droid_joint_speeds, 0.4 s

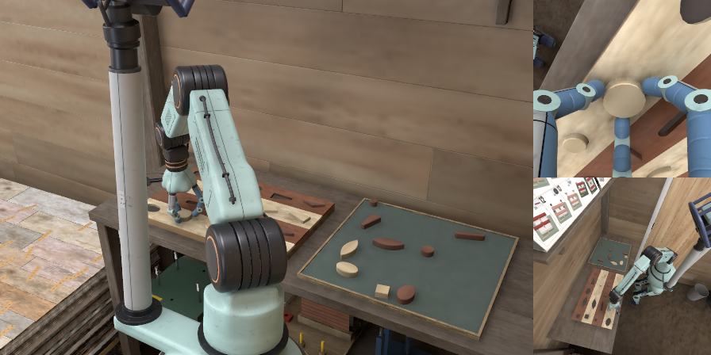R joints -52 49 79 -10 46 51, 360 475 44, 4 0 -100, 99 13 3, 44, tips 0 -28 147, 28 15 147, -26 15 147. Torso joints 286. Base. Camera -691 -475 904, 74 47 -48, 52 -85 -3

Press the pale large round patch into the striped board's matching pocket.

[0.00, 0.00, 0.00, 0.00, 0.00, 0.00, 0.62, 0.000, -0.015, 0.000, -0.001, 0.002, 0.000, -0.004, 0.001, 0.000, 0.000, 0.000, 0.000, 0.000]
